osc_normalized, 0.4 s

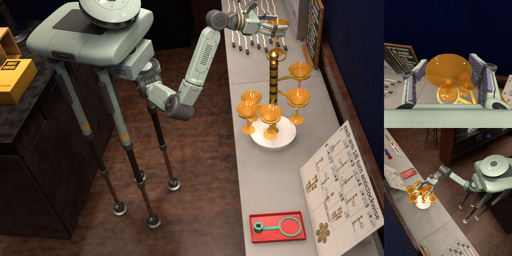R 797 105 1337, 78 54 -31, 57 -82 0, 87. Base. Camera 1136 -1261 2209, -36 62 -70, 91 39 -12

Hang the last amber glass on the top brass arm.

[0.001, 0.000, -0.058, 0.001, -0.006, -0.007, -0.42, 0.000, 0.000, 0.000]
